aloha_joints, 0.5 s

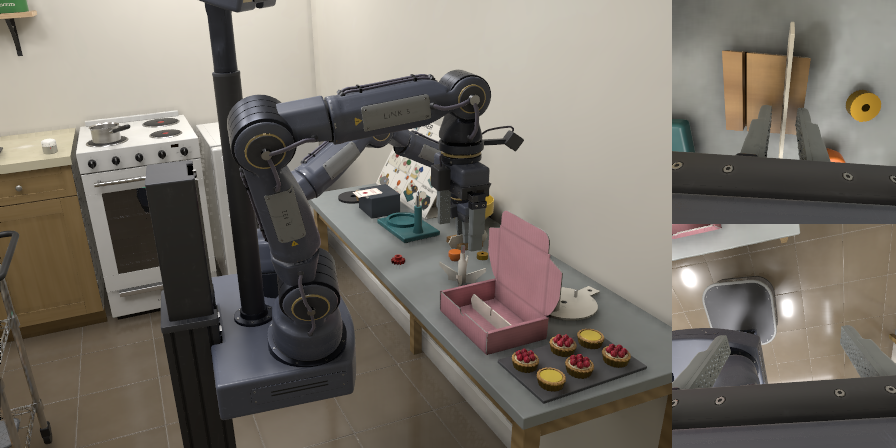R joints 8 -12 6 95 -19 96 -4, 301 -328 381, 0 0 -100, 0 -100 0, 110. L joints 9 59 -11 55 -11 57 -4, 640 346 36, 9 0 -100, 9 -100 0, 24. Torso joints 527. Base. Camera -111 -1188 786, 21 90 -38, 97 -25 -5
[0.154, 1.031, -0.185, 0.958, -0.193, 0.994, -0.067, 0.22, 0.131, -0.213, 0.098, 1.658, -0.330, 1.677, -0.073, 1.00, 0.527, 0.000, 0.000, 0.000]

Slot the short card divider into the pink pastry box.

[0.154, 1.032, -0.185, 0.957, -0.193, 0.995, -0.067, 0.00, 0.131, -0.213, 0.099, 1.658, -0.330, 1.677, -0.073, 1.00, 0.527, 0.000, 0.000, 0.000]
